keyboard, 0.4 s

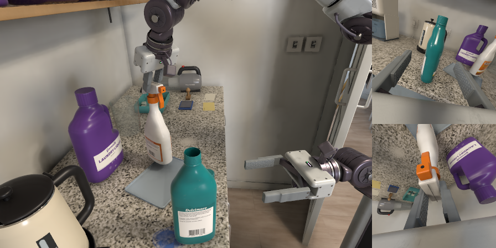R -112 238 640, -28 91 32, -74 1 -67, 23. L 142 356 380, -99 1 -13, -13 0 99, 91. Camera 1426, -2 49 87, 100 4 0

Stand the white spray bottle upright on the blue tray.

R> d7 f20 s55 q8 x23 L> s1
